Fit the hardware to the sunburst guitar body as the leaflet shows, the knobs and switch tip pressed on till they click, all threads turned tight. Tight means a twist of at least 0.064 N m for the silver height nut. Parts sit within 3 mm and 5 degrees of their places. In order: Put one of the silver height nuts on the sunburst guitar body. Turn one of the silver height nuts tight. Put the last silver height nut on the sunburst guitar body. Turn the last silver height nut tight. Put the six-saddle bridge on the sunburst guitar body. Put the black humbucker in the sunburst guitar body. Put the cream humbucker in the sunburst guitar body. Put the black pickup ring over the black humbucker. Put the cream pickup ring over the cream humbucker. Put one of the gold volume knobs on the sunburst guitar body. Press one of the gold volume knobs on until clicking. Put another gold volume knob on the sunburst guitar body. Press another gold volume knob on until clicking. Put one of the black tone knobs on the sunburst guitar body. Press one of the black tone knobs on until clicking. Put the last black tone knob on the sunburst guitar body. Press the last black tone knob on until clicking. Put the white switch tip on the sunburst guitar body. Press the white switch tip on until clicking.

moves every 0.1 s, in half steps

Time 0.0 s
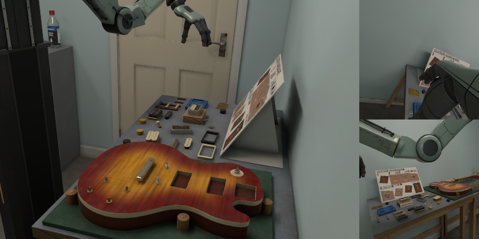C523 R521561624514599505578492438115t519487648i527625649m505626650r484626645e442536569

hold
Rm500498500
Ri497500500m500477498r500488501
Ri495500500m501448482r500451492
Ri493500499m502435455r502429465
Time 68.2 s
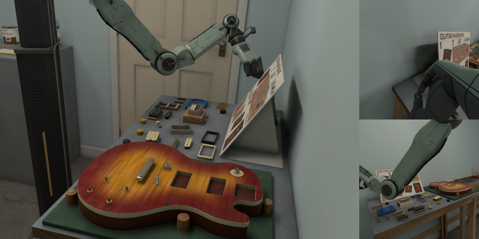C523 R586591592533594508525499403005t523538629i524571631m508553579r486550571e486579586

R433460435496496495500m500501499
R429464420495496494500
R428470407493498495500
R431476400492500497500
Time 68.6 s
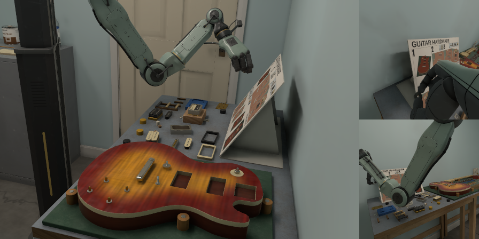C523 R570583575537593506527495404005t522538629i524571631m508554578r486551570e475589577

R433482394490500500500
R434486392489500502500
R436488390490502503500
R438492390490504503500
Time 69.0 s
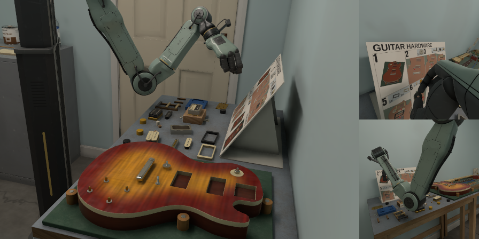C523 R555579552537593500528489405005t522538629i524571631m508554578r486551570e466595568

R441494387490506503500
R443496386490506503500
R443500386492508504500
R443502386492510504500
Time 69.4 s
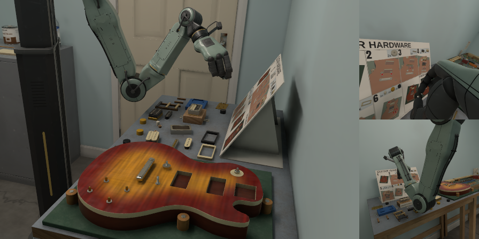C523 R542578527535594494524485404005t522538629i524571631m508554578r486551570e458599558

R445504387490510503500
R445506387492510504500
R446508386493512503500
R447510384493514503500
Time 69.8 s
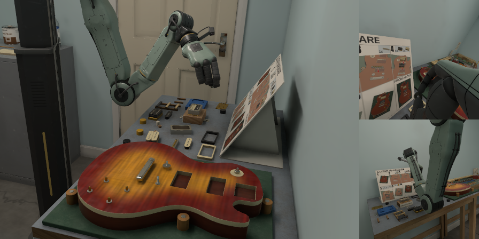C523 R529579502532594487518481403005t522538629i524571631m508554578r486551570e451601551

R449512385495514504500
R449514385498514506500
R450516384501514506500
R453518383504514505500
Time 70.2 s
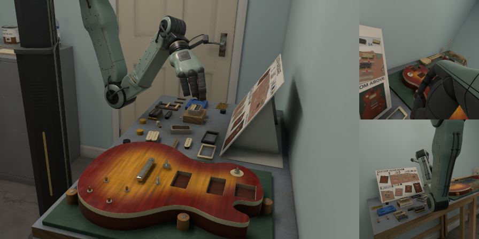C523 R518582477527595484509481402005t522538629i524571631m508554578r486551570e448601543

R453520383508514503500
R454522382510512503500
R454524382512512504500
R453526383512512504500
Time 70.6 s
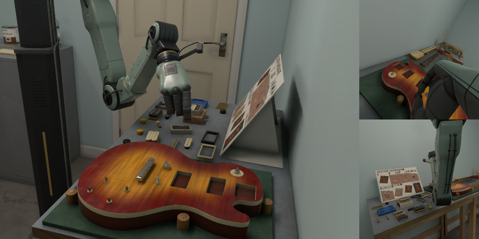C523 R508587454524596489502488401005t522538629i524571631m508554578r486551570e448598531

R455526387513512502500
R460526393513512502500
R465526404513510502500
R469526416512508501500
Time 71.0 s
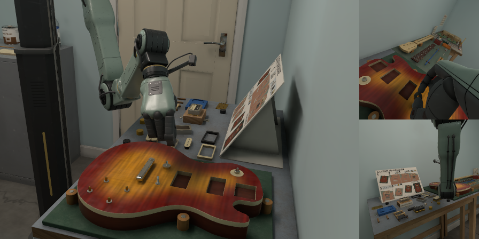C523 R498594429522598500493502400005t522538629i524571631m508554578r486551570e449593516

R472526426508508499500
R474526433507506500500
R481528444507504500500
R486528458504504501500
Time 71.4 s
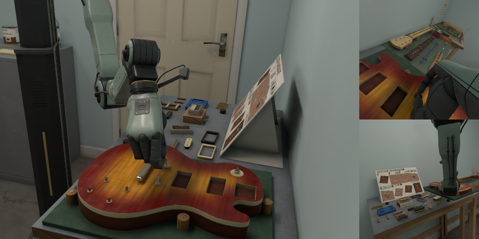C523 R492599415522597507489509401005t522538629i524571631m508554578r486551570e447588507

R490524476
R497518490
R500510497t501504498i500497499r500500499
R500502500t501503498m500499501r500500501
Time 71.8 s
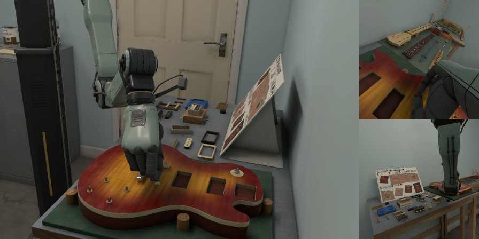C523 R491603411522597507488510401005t522538629i524571631m508554578r486551570e447588506

Rm500499502
Rm500499503r500499503
hold
hold
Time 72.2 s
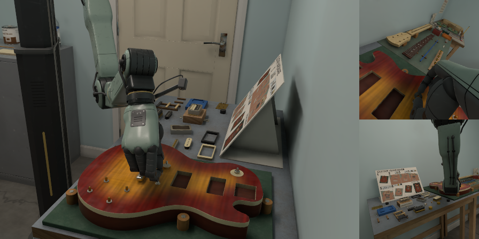C523 R491603411521597507488509401005t523538628i524571631m508553581r486550572e447588506

hold
R502498501
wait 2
R500500500
hold
R499502502500500497500
R497506500498502496500
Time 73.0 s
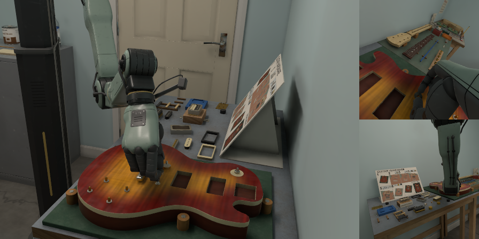C523 R491604411522597506488509401005t523538628i524571631m508553581r486550572e446588507

R496510502498502496500
R497510500
R500512500
R500512500
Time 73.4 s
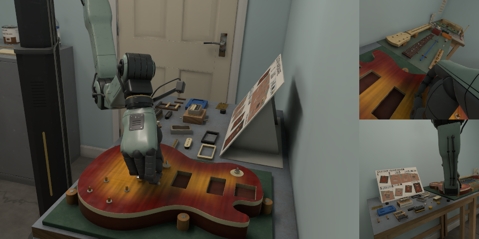C523 R490606411524597505488509401005t523538628i524571631m508553581r486550572e445589508

R500512500
R500510500
R500510500
R500510500
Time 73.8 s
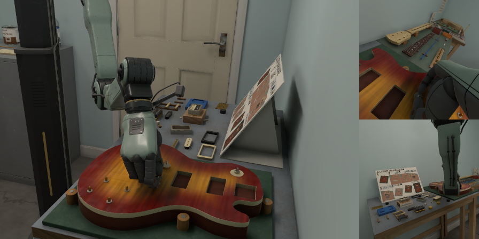C523 R490609411524597505488509401005t523538628i524571631m508553581r486550572e445590509

R500510500
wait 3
Rt500502499i500499499
Rt500499500i500499500
Ri500501500
hold
Rt500498500i500502500
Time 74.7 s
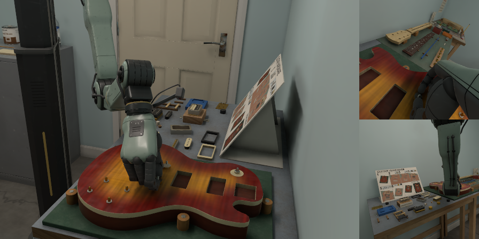C523 R490610411524597505487508401005t523538628i524572631m508553581r486550572e445590510

Rt500496500i499505500m500500503r500499502
Rt500495500i499507499m500500505r500499505
Rt499497500m500500506r500499505
Rm500500505r500500504
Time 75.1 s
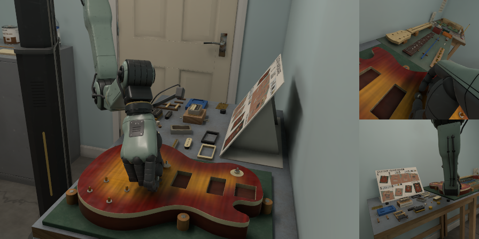C523 R490610411524597505488509401013t523533628i523578630m508552586r486548577e445590510

Rr500500503
R502500501498496506500m500500502
R503498502493492520500
R506498502492490529500
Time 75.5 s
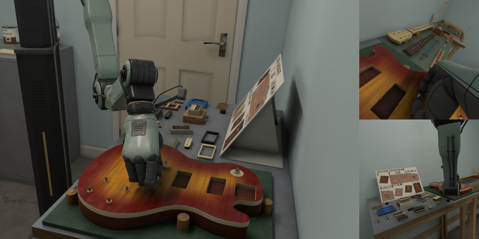C523 R490610411517598504490506401014t522533628i523579630m508552589r486548580e446590510

R507498500492490531500
R506498502493492524500
R502500501496496512500
hold
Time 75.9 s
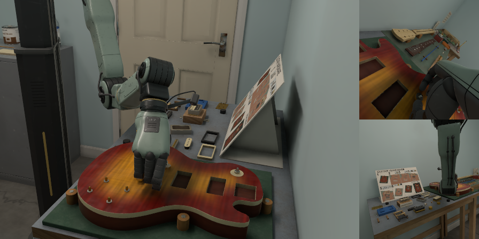C523 R491609411500600500495500400014t522533628i523579630m508552589r486548580e450589510

hold
hold
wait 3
R500502500
hold
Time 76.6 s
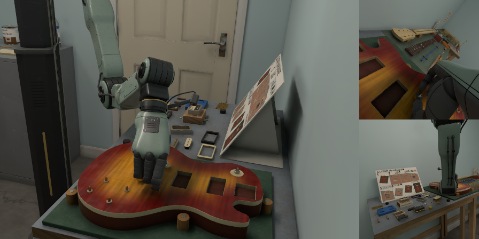C523 R491610411500600500495500400014t522533628i523579630m508552589r486548580e450589510

hold
hold
Rt500503500i500497500
Rt500505500i500495500
hold
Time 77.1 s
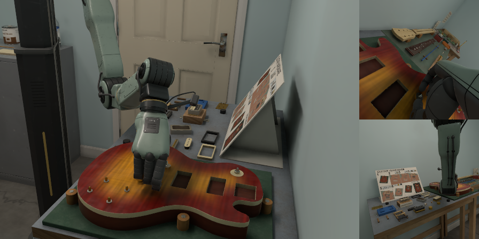C523 R491610411500600500495500400009t522536628i523576630m508552589r486548580e450589510

Ri500495500
Ri500495500
Rt500496500
Ri500495500
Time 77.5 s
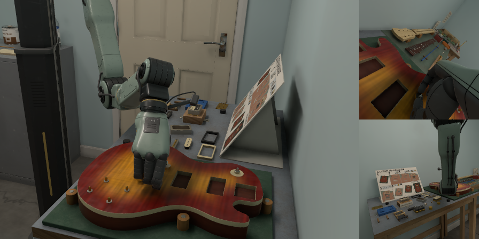C523 R491610411500600500495500400007t522536628i524572631m508552589r486548580e450589510

Rt500499500i500499500
Rt501504499i501498498m500500498r500500498
Rt501505499i501498498m500500496r500500496
Rt501504499i501497498
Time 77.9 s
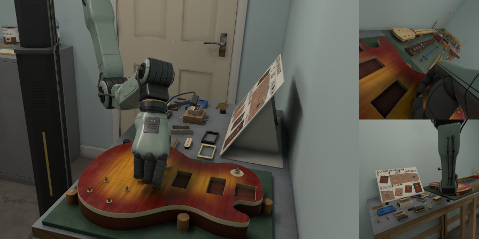C523 R491610411500600500495500400005t522537628i525571630m508553587r486548578e450589510

Rm500500496r500500496
Rm500500496r500500497
Ri500496499m500500496r500500497
Rm500500496r500501497
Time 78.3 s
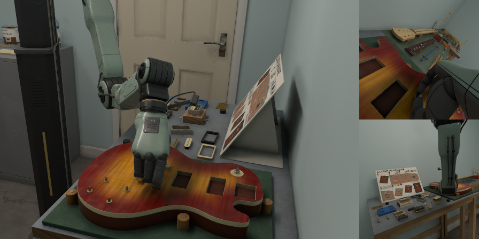C523 R491610411500600500495500400005t522538628i524571630m508553582r486549573e450589510

Rm500500496r500501497
hold
Rt500503499m500501498r500501498
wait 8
Rt500502499i500499499m500500502r500500501
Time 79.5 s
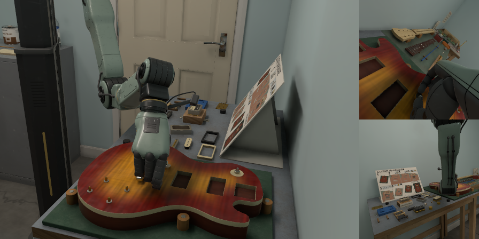C523 R491610411500600500495500400006t522538628i524571631m508554578r486550570e450589510

Rt500498500i500504500m500500503r500499503
Rt499498500i502505500m500500503
Rt495498500i506503500m500500503r500499503
R500498500t490500500i510499500m500500503r500500503
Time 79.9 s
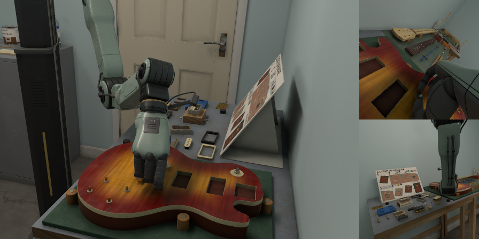C523 R491610411500600500495500400009t519536628i528575631m508553582r486549573e450589510

Rt488502500i511495500
Rt491504500i507495500m500500502r500500502
Rt497505500i502494500
Rt502507500i497494499m500500502r500500501
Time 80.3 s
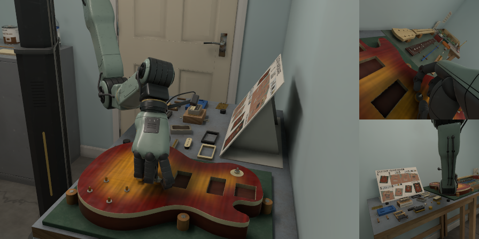C523 R491610411500600500495500400002t509540628i537569631m508553584r486549575e450589510

Rt505507499i496493498r500500501
Rt505504499i496495498
Ri497497499r500500501
Rt506503498i496498498
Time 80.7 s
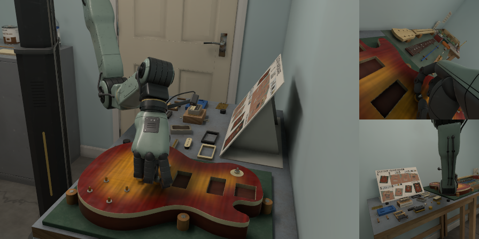C523 R491610411500600500495500400000t511541629i534567631m508553585r486549576e450589510

Rt507503498i496498498
Rt508503498i495498498m500500501
Rt508503498i494498498
Rt508503498i495497498
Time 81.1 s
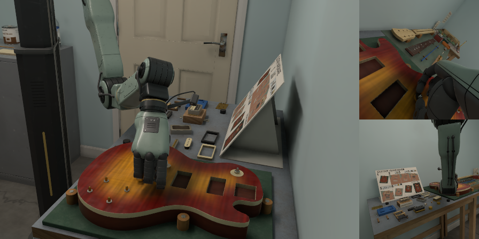C523 R491609411500600500495500400004t518539629i527570631m508553586r486549577e450589510

Rt507504498i496496498r500500501
Rt506504498
Rt504499499i499501499
Rt502498499i499504499
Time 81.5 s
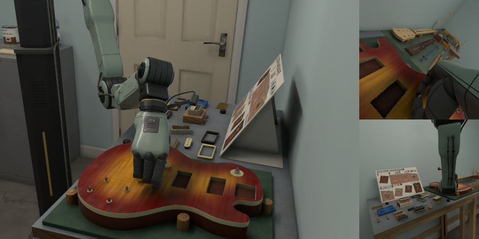C523 R490609411500600500495500400006t522538629i524571631m508553586r486549577e450589510

Rt501497499
Rt497498500i503503500
Rt491500500i508500500
Rt487502500i512497500
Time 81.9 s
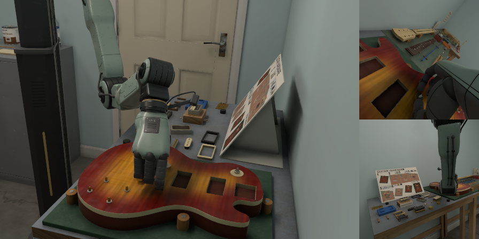C523 R491610411500600500495500400010t520535628i527575631m508553586r486549577e450589510

Rt487504500i510495500
Rt494505500i505494500
Rt500506500i499493499
Rt505507499i496493498
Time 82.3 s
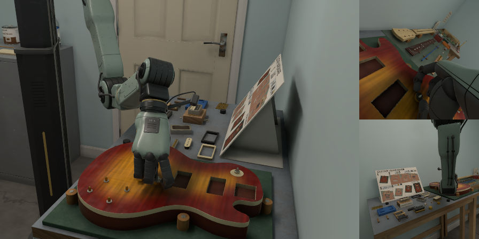C523 R491610411500600500495500400000t510541628i535567630m508553586r486549577e450589510

Rt506505499i496494498
Ri497497499
Rt505503499i496497499
Rt506503498i496498498
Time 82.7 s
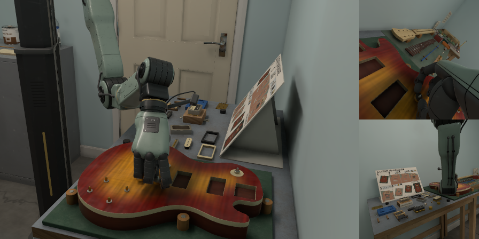C523 R491609411500600500495500400001t512541629i533568631m508553586r486549577e450589510

Rt507503498i495498498
Rt508503498i495497498
Rt508503498i494497497
Rt508504498
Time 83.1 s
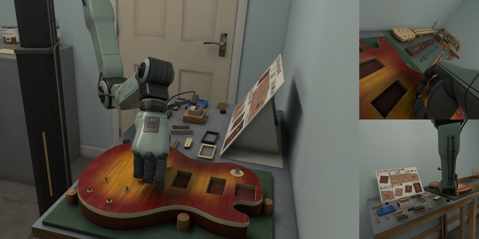C523 R491609411500600500495500400005t519538629i526571632m508553586r486549577e450589510

Ri497495497
Rt503499499i499500499
Rt502498499i499502499
Rt502497499i500505499
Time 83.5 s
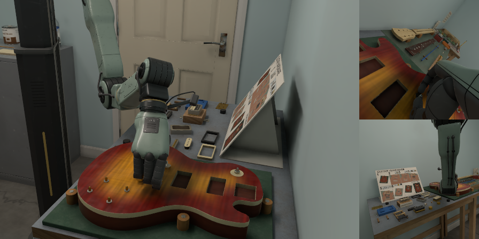C523 R491610411500600500495500400006t523537628i524572631m508553586r486549577e450589510

Rt499497500i501504500
Rt493499500i506502500
Rt487501501i510497500
Rt486503501i511495500
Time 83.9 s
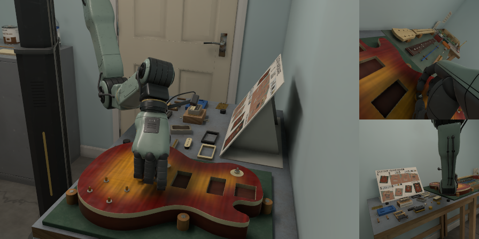C523 R491610411500600500495500400009t517536628i530575631m508553586r486549577e450589510

Rt491504500i507494500
Rt498505499i502494499
Rt503507499i497493499
Rt505507499i495493498
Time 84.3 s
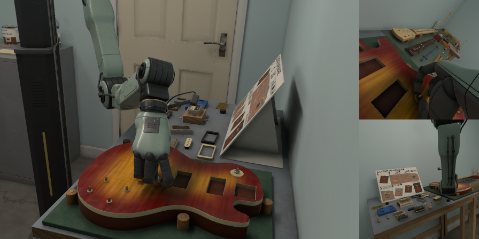C523 R491610411500600500495500400000t510542628i535566630m508553586r486549577e450589510

Rt505504500i496496499
Rt506503499
Rt507503498i497498498
Rt507503498i496498498
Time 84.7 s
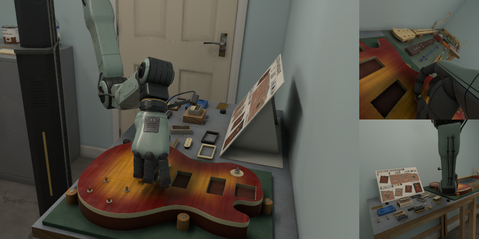C523 R491609411500600500495500400002t513540629i532568631m508553586r486549577e450589510

Rt508503498i495498498
Rt508503498i495498498
Rt508503498i495497498
Rt507504498
